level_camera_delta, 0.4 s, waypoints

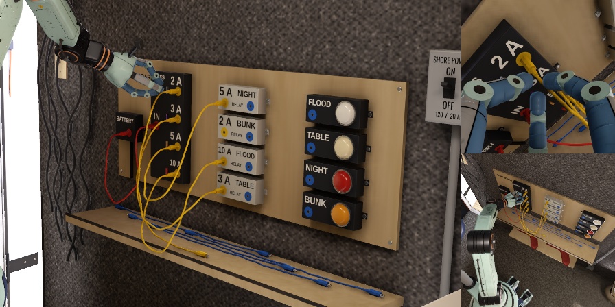R -189 184 1989, 78 45 43, -17 82 -54, 13, tips 0 -15 147, 13 7 146, -13 7 146. Base. Camera 583, 0 18 98, 100 -2 0

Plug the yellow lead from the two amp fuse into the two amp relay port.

R464500426500500500502t500499500i502501500m500501501 B500500500
